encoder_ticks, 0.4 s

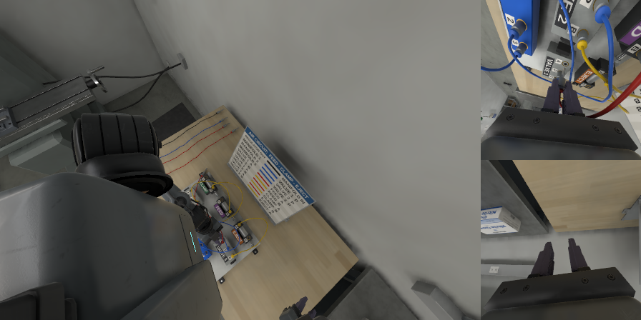R joints -49 22 -5 130 7 -38 4, 299 -276 216, 68 1 -73, -18 97 -16, 31. L joints -31 40 -55 116 1 -33 -3, 78 36 117, 18 -54 -82, 91 41 -7, 12. Torso joints 737. Base. Head 68 69. Camera 181 52 964, 14 34 -93, 93 -37 0
1489,2303,1990,3527,2127,1620,2096,31,1692,2504,1424,3372,2058,1674,2012,12,737,0,0,2048,2821,2831

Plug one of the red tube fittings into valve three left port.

1489,2304,1990,3527,2127,1620,2096,31,1699,2492,1423,3342,2055,1692,2012,0,737,0,0,2048,2821,2831
